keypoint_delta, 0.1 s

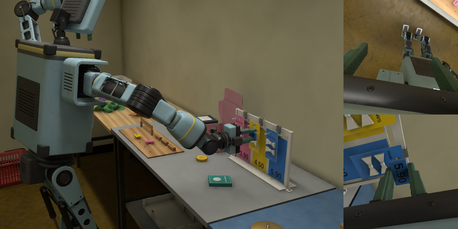R 322 516 1454, 91 -3 40, -3 -100 -1, 25. L -463 189 2064, 0 100 0, 66 0 -75, 110. Base. Camera 747, 0 28 96, 100 0 0

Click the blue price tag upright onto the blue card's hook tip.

R512502497500476498502525498 L500500500 B500500500
